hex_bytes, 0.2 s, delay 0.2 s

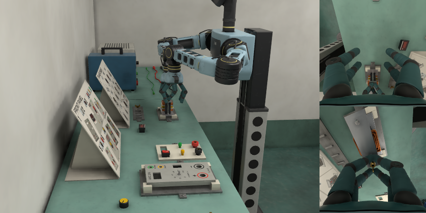R 50 521 1745, -2 100 -6, 98 0 -21, 0, tips 19 -3 130, 19 5 130, -19 8 131, -19 -6 130. L 68 474 1556, 0 100 0, -100 0 -9, 55, tips 19 36 131, 19 -35 131, -19 -35 131, -19 36 131. Base. Camera 635, 0 31 95, 100 -1 0

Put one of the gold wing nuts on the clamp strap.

8018047FF81C8079CEFFF8008008008008008008008008008008008008008008008008008007F9800800800800800800800800800800800800800800800
